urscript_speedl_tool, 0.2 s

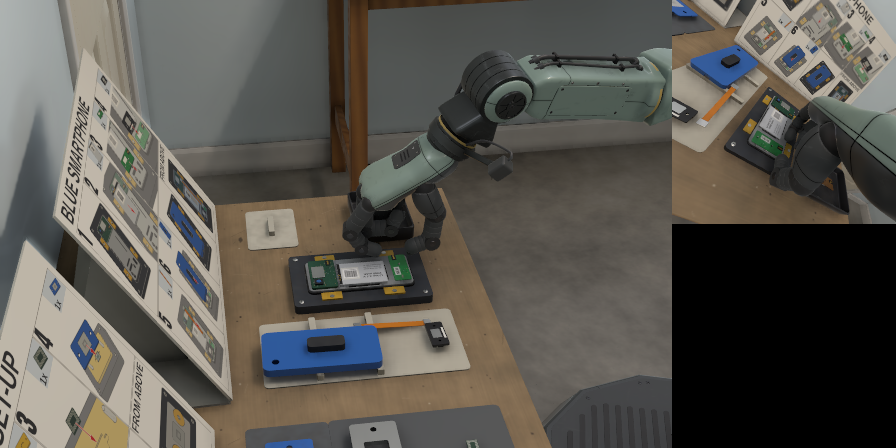R 65 734 1070, -1 100 4, -100 0 -7, 15, tips 22 34 129, 23 82 132, 8 52 89, -13 49 79. Base. Camera 756, -1 54 84, 100 2 0

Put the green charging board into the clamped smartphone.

speedl(in_tool([0.069, -0.014, -0.057, -0.02, 0.02, -0.02]), a=5)
rq_move(236)
set_thumb([0.000, 0.020, -0.008])
set_index([0.002, -0.022, -0.017])
set_middle([0.002, -0.003, -0.017])
set_ring([0.000, 0.000, -0.018])
set_base([0.000, 0.000, 0.00])
